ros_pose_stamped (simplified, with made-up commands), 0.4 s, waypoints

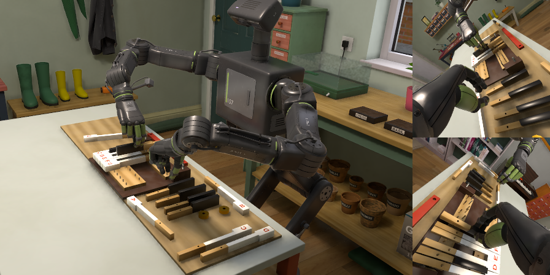R 474 -30 100, 0 3 -100, 8 100 3, 7, tips 15 35 124, 25 57 125, 7 58 125, -10 43 56, -22 42 51. L 506 235 119, 0 -20 -98, -8 98 -19, 15, tips 15 -31 124, 24 -62 125, 7 -62 126, -10 -40 66, -21 -39 60. Base. Camera 1023 1142 675, -53 -75 -40, -83 56 4
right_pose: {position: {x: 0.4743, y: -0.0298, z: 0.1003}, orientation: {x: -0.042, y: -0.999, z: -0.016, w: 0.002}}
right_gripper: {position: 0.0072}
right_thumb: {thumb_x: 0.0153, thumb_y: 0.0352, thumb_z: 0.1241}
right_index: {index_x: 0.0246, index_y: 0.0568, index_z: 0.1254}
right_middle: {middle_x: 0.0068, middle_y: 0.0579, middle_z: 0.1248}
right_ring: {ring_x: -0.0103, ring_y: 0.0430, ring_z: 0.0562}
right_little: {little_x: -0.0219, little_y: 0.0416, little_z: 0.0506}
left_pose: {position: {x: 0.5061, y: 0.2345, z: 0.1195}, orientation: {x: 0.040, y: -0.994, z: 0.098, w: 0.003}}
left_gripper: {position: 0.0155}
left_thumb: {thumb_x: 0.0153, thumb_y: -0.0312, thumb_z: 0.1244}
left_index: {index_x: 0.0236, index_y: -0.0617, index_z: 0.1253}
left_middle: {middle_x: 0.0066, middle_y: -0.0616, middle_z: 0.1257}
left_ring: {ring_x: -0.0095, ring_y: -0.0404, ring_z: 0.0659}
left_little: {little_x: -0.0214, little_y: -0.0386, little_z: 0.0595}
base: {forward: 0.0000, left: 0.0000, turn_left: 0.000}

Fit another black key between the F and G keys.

right_pose: {position: {x: 0.4744, y: -0.0292, z: 0.0937}, orientation: {x: -0.030, y: -0.999, z: -0.020, w: -0.007}}
right_gripper: {position: 0.0000}
right_thumb: {thumb_x: 0.0178, thumb_y: 0.0500, thumb_z: 0.1192}
right_index: {index_x: 0.0226, index_y: 0.0502, index_z: 0.1231}
right_middle: {middle_x: 0.0062, middle_y: 0.0520, middle_z: 0.1222}
right_ring: {ring_x: -0.0106, ring_y: 0.0424, ring_z: 0.0559}
right_little: {little_x: -0.0213, little_y: 0.0411, little_z: 0.0514}
left_pose: {position: {x: 0.5063, y: 0.2346, z: 0.1194}, orientation: {x: 0.040, y: -0.994, z: 0.098, w: 0.004}}
left_thumb: {thumb_x: 0.0155, thumb_y: -0.0313, thumb_z: 0.1244}
left_index: {index_x: 0.0244, index_y: -0.0624, index_z: 0.1260}
left_middle: {middle_x: 0.0066, middle_y: -0.0616, middle_z: 0.1259}
left_little: {little_x: -0.0212, little_y: -0.0386, little_z: 0.0596}
